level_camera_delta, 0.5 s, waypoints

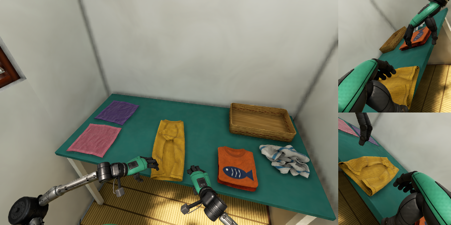R 82 760 421, -9 90 42, -20 -43 88, 76, tips 15 1 124, 21 92 125, 4 92 125, -13 93 121, -27 93 108. L -124 733 450, 32 93 20, -80 38 -47, 76, tips 15 -1 124, 21 -92 125, 4 -92 125, -13 -93 122, -27 -94 107. Base. Camera 1651, -2 62 78, 100 4 0

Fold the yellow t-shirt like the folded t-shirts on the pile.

R447538549527500506499t500500500i500500500m500500500l500502500 L506559545524447473499t500499500i500500500m500500500r500500500l500500500 B500500500
